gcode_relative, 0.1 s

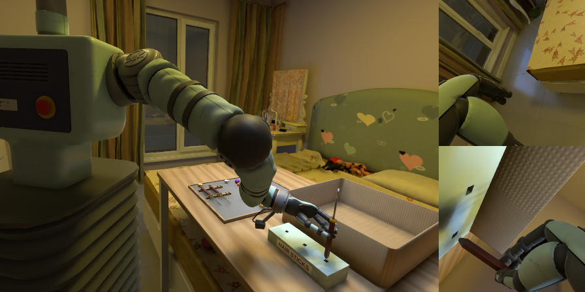R 15 -688 892, -76 -60 -25, 61 -79 1, 4, tips 13 31 104, 18 47 106, 3 47 105. L 446 399 1104, 0 0 -100, -100 0 0, 81, tips 13 10 103, 18 -89 104, 3 -90 105. Base. Camera -513 -500 1209, 96 15 -23, 17 -98 5

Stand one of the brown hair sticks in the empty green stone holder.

T1 G91 G1 X0.0 Y-0.2 Z-2.6 A0.0 B0.0 C0.0 S0.0
